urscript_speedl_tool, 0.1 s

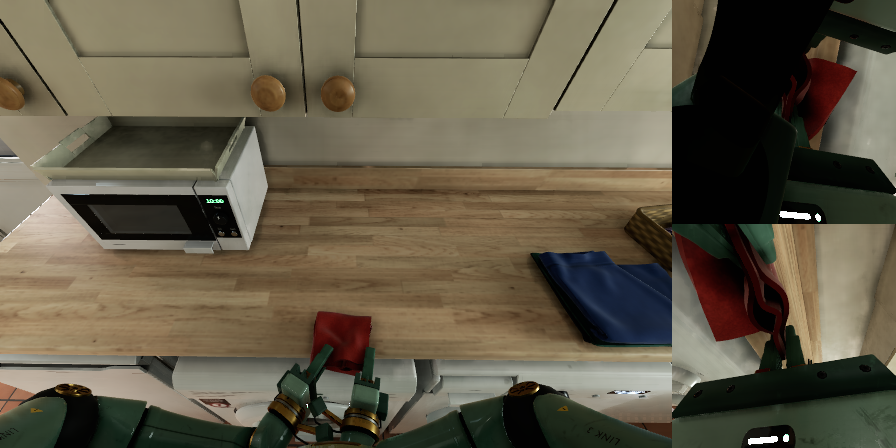R 73 638 219, 22 21 95, 4 -98 21, 7. L -20 637 224, 52 15 84, 0 98 -18, 9. Base. Head 0 46. Camera 1583, 0 72 70, 100 0 0

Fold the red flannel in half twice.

speedl(in_tool([-0.017, -0.031, 0.004, -0.02, 0.00, 0.02]), a=5) # right
rq_move(242) # right
speedl(in_tool([0.014, 0.034, 0.007, 0.08, 0.01, 0.05]), a=5) # left
rq_move(242) # left
set_base([0.000, 0.000, 0.00])
set_head([0.00, 0.00])
